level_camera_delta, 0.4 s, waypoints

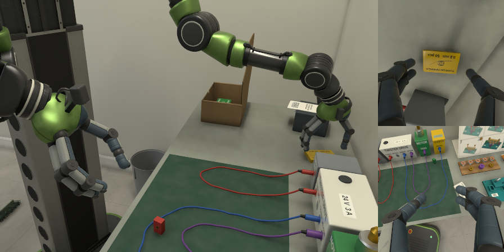R -122 292 403, 66 71 -26, -36 -1 -93, 56, tips 0 -37 145, 12 36 147, -12 36 147. L 411 455 787, 0 100 1, 100 0 2, 99, tips 0 59 145, 12 -57 147, -12 -57 147. Base. Camera 504, 1 45 89, 100 -2 0

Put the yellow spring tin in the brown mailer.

R499500500500500501501t500500500i500501500m500501500 L499534500500500500501t500500500i500500500m500500500 B500500500
